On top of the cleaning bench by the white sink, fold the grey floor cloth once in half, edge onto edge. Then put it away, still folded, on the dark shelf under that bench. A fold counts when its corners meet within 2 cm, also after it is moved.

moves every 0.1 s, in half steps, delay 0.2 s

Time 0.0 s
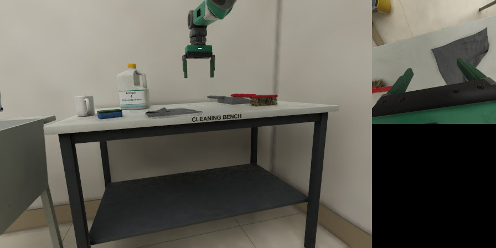C510 R516488466500600500402500478110e529435380

hold
B504500500
B515500500
B530500500
B543500500
B553501500
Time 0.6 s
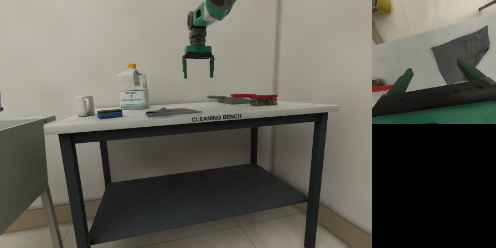C510 R515489469500600500402500478110e529435383

B558501500
B560500501
B557500501
B550500500
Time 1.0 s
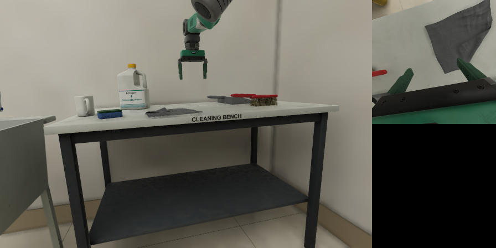C510 R510488492500600500402500478110e523435404

B540500500
B526500500
B512500500
hold
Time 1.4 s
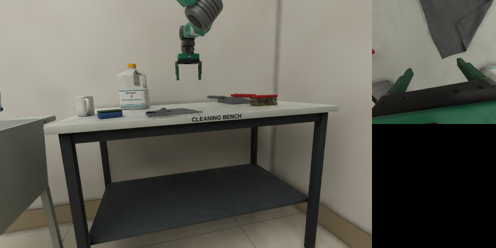C510 R505488514500600500402500478110e518435428

hold
hold
hold
hold
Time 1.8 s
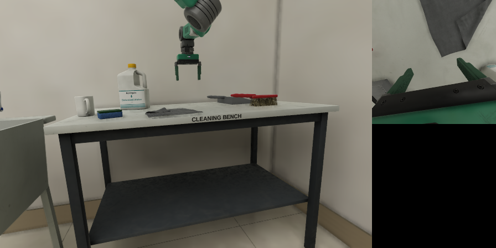C510 R505488514500600500402500478110e518435428

R493504493500508500495
R485508485500516500485
R476512474500524500500
R471516467500530500490
R463520462500536500500
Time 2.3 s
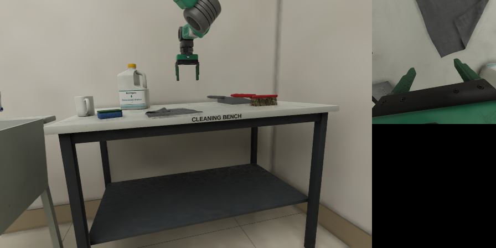C510 R503489512500600500401500483095e517437427

R461522462500540500489
R461520460500540500500
R463520462500538500490e471536467
R463520462498538500500e469534467
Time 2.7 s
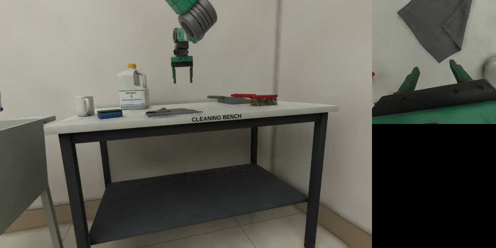C510 R496493505500600500400500508074e512445420

R463520462498540500489e461536466
R461520460500540500500e455536464
R463520460500538500490
R463522460500538500500
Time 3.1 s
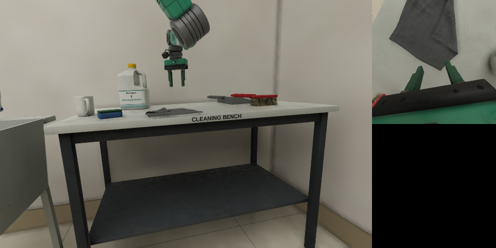C510 R489497497500600500407500536053e505452413

R463526462500538500491
R461536462500540500500
R463546462500540500500
R465556467498536500500
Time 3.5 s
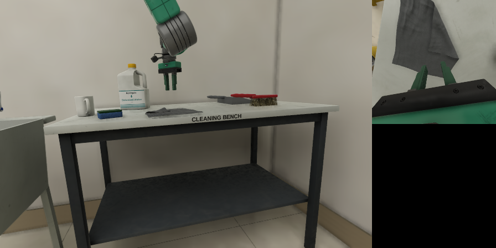C510 R481502489500600500420500560034e494460405

R469560469498532500500
R476554478500526500500
R484542482500518500500
R493522491500510500500
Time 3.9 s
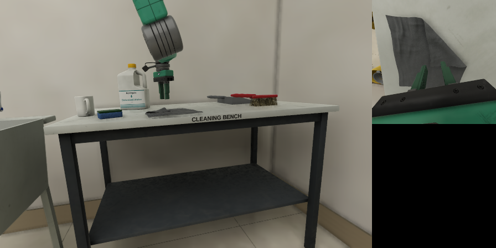C510 R474513482500600500439500579034e485464397

hold
hold
R500500500
hold
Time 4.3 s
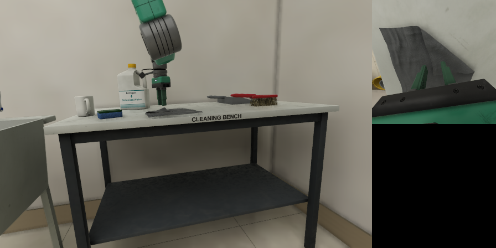C510 R471518480500600500447500585034e485464394

R498508500
R494522497
R490532495
R490532495
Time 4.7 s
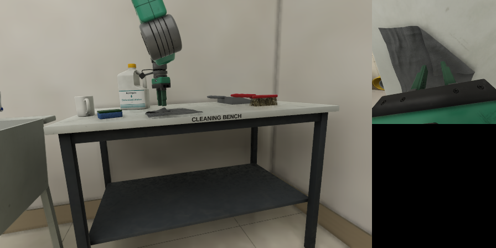C510 R471520480500600500447500585034e485464394

R492524497
R496512500
hold
hold
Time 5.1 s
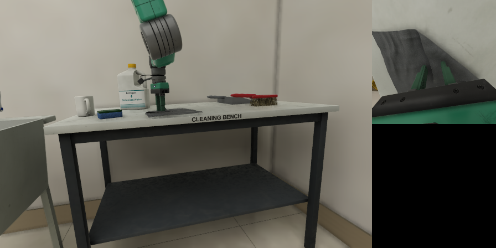C510 R469525479500600500446500584034e485464394

hold
R500500500
R500502500
hold
R500504500
R500504500
R500504500
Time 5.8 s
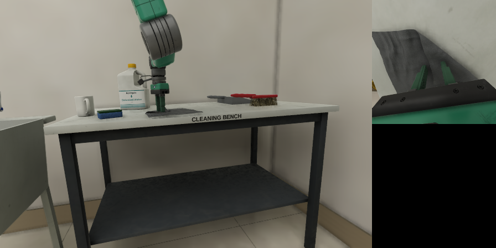C510 R469526479500600500446500584034e485464394

hold
R500502500
R500504500
R500504500
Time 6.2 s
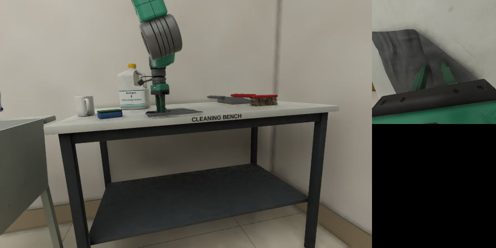C510 R469527479500600500446500584034e485464394

R500504500
R500504500
R500500500
hold
hold
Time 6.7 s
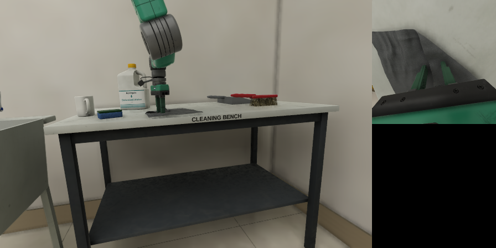C510 R469527479500600500446500584034e485464394

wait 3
R500500498500500500497
hold
R500500498500500500497
hold
R500500500500500500497
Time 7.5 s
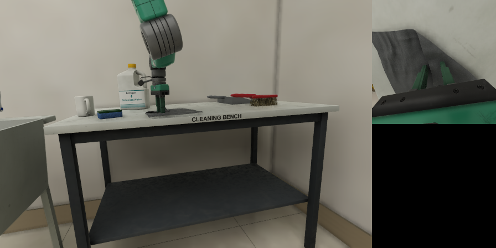C510 R470527479500600500446500584031e485464394

hold
R500500500500500500497
hold
R500500500500500500497
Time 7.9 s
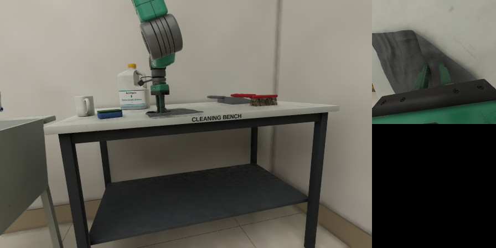C510 R469527478500600500446500584025e485464393

hold
R500500500500500500497
hold
R500500500500500500497
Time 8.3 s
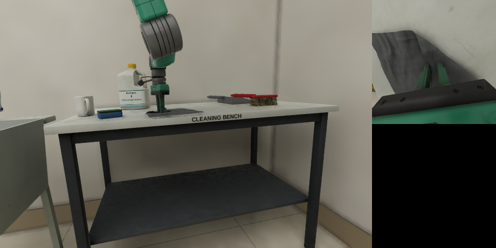C510 R469527478500600500446500584019e485464393

hold
R500500500500500500497
hold
R500500500500500500497
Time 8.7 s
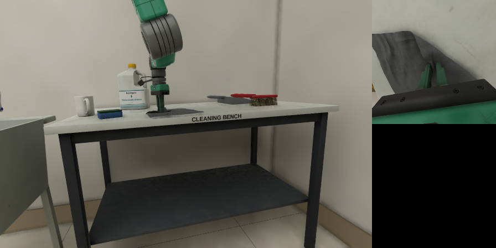C510 R469527478500600500447500584013e485464393

hold
R500500500500500500497
hold
hold
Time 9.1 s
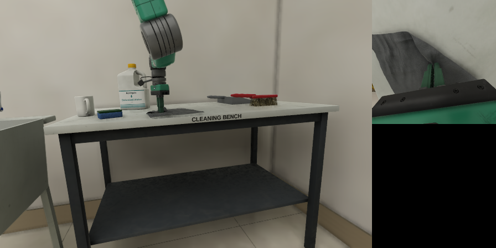C510 R469527479500600500447500584005e485464393

hold
hold
R500500500500500500507
hold
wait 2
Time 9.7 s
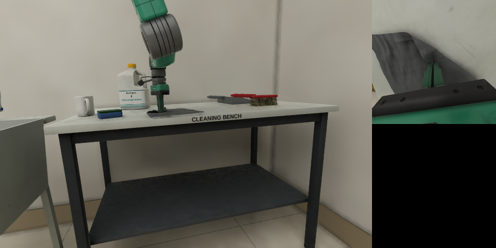C510 R469527478500600500447500584003e485464393

hold
R494488503496492498500
R487476505492482495500
R481472508491472491500
R481476506489468489500
R481484506491464489500
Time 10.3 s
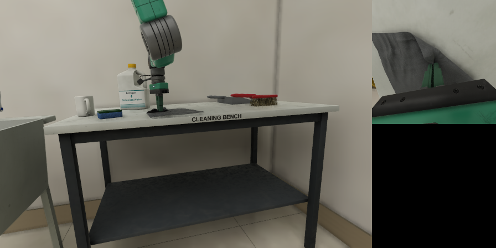C510 R468524479503600497440504580003e484464397

R483490506493462489500
R485494507493462489500
R485494507495464491500
R485494507495464491500e502496520
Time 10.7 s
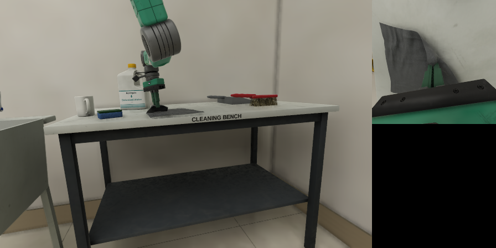C510 R464521480512599493422514561003e484464403

R486494505495462489500
R481496506495462489500
R485498507495464489500
R485500507495464487500
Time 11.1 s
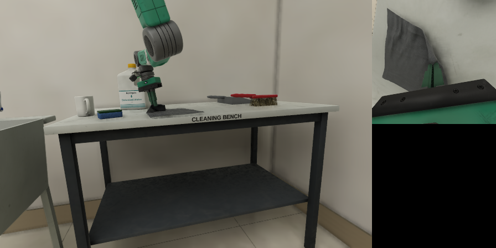C510 R461520482520598493411521540003e485463407

R485500507497464488500
R485502507499464486500
R485506507499464486500
R481508506499464486500
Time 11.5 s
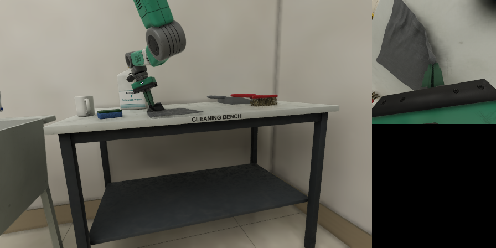C510 R458519483529595497406530515003e487462412

R483508506501464486500
R483508506501464484500
R483508508501464484500
R479510508504466482500
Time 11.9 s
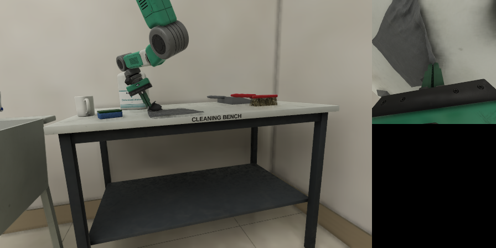C510 R454521485540591507409541488003e490459418

R477510510506470480500
R475512510506476480500
R479512508506484482518
R487508505
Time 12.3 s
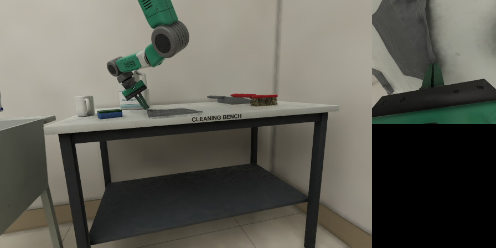C510 R451523486548586518419551471003e489458422

hold
R500500500500500500500
hold
R500500500
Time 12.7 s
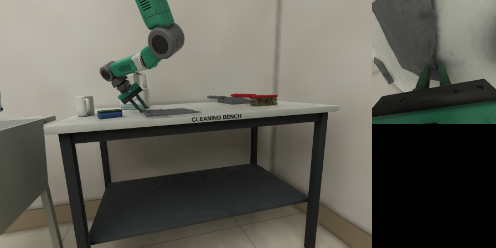C510 R448524487553581524426558467021e486458425

hold
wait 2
R494484497
R489466493
R486450483497500508500
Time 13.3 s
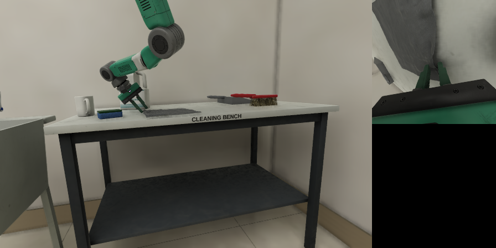C510 R448524487553581524426558467021e486458425

R490448475493500515505
R501462470488500523500
R511482469485500529503
R517494465485500533500
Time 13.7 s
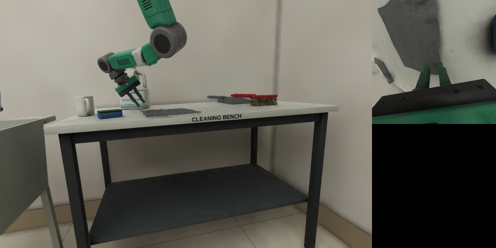C510 R445515484549585522423553466026e489458424

R517498465485500535500
R515500465485500533500
R515502467485500533500
R515506467485500531500
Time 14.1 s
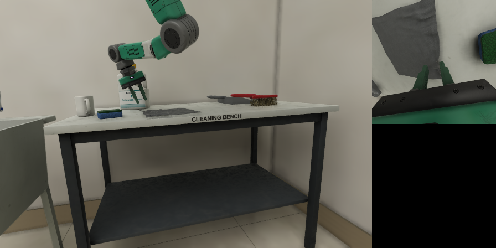C510 R448513477528595513413531461029e499455415

R513506471487500529500
R508506479490500521500
R507502485493500515500
hold
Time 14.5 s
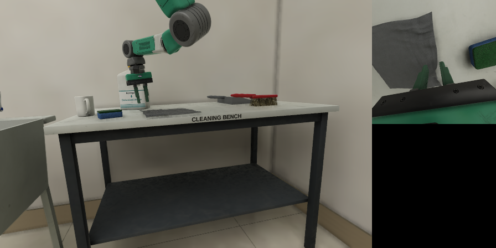C510 R451514471507600503409507459029e507452406

hold
hold
hold
hold
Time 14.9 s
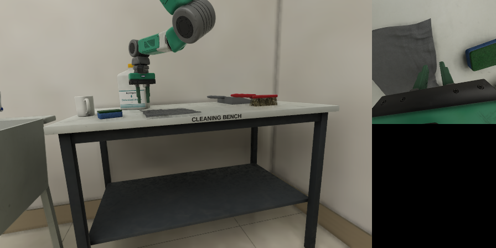C510 R452514469500600500409500459029e509451404

R504516504500502500500
R505532509500504500500e490510495
R507544511500506500500
R507546511500506500500
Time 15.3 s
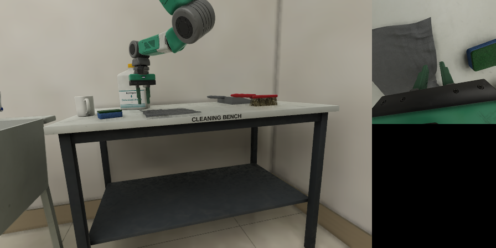C510 R452516469500600500409500459029e509451404

R509542511500504500500
R507534511500504500500
R503518506
R500506502
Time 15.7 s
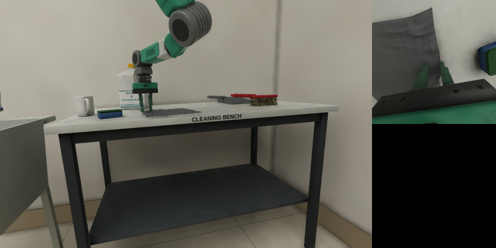C510 R454525471500600500407500463029e506453404

hold
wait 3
R500502500
R500504500
R500504500
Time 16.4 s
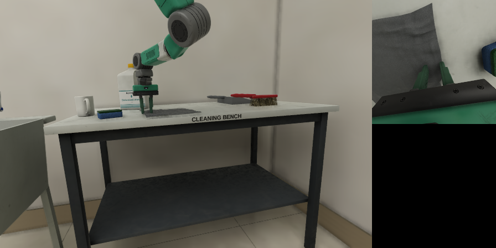C510 R454527472500600500407500464029e505453404

R500504500
R500504500
R500500500
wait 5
R500502500
R500504500500500500497
hold
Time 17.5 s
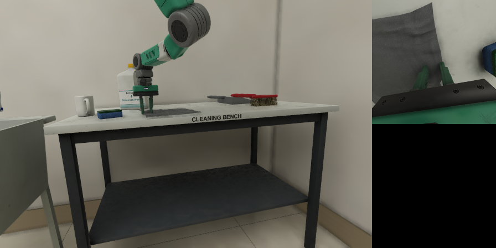C510 R454527472500600500407500463029e505453404

R500504500500500500497
hold
R500504500500500500497
hold
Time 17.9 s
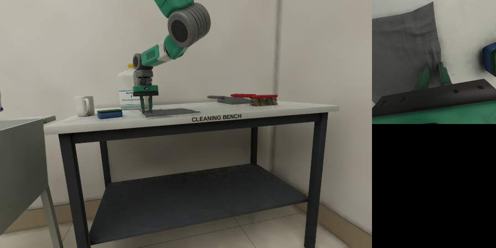C510 R454527472500600500407500463023e505453404

R500504500500500500497
hold
R500504500500500500497
hold
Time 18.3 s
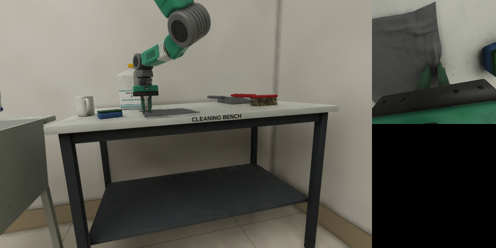C510 R454527472500600500407500463017e505453404

R502504498500500500497
hold
R500504500500500500497
R500504500
